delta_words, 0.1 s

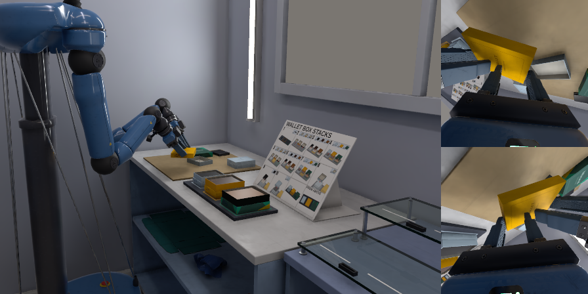R -166 406 1793, 52 76 39, -14 -37 92, 42. L -161 405 1878, 50 80 -32, 16 28 95, 52. Base. Camera 513, 0 21 98, 100 -1 0

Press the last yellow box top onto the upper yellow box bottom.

R right 8 up 5 near 39 cw 9 close 1 L right 19 up 4 near 46 tipnear 1 cw 9 close 1 B500500500
